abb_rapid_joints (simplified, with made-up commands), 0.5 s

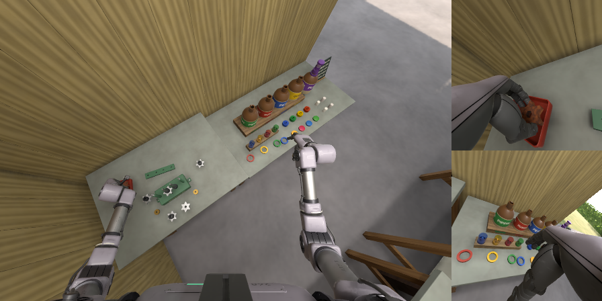R joints 5 15 100 13 -68 3, 514 -351 219, 0 0 -100, 100 0 0, 96, tips 15 -12 123, 26 105 124, 5 106 125, -16 106 122, -40 102 103. L joints -12 30 76 -7 -51 79, 339 587 81, 0 -1 -100, -42 -91 1, 38, tips 15 -22 124, 23 -73 125, 5 -76 126, -13 -68 122, -33 -69 110. Torso joints 706. Base. Camera 216 0 954, 36 0 -93, 0 -100 0
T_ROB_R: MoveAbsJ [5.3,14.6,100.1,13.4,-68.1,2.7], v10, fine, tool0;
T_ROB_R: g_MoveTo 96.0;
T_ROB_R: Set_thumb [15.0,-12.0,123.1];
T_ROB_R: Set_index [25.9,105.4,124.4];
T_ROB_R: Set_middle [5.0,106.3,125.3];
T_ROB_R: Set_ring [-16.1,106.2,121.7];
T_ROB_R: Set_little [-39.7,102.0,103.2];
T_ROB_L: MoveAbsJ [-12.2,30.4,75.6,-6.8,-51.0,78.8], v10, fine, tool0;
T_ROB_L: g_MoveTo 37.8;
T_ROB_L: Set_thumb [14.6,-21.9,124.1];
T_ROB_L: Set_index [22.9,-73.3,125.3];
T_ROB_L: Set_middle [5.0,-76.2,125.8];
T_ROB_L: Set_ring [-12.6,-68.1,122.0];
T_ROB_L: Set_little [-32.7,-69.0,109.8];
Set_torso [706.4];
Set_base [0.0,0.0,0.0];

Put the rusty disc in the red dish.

T_ROB_L: MoveAbsJ [-6.4,30.7,61.5,-7.7,-45.7,82.9], v150, fine, tool0;
T_ROB_L: g_MoveTo 22.9;
T_ROB_L: Set_thumb [18.7,-54.9,113.1];
T_ROB_L: Set_index [21.9,-55.0,120.4];
T_ROB_L: Set_middle [5.0,-62.2,121.8];
T_ROB_L: Set_ring [-12.8,-68.0,122.1];
T_ROB_L: Set_little [-33.0,-68.8,109.8];
Set_base [-0.1,-0.3,0.0];
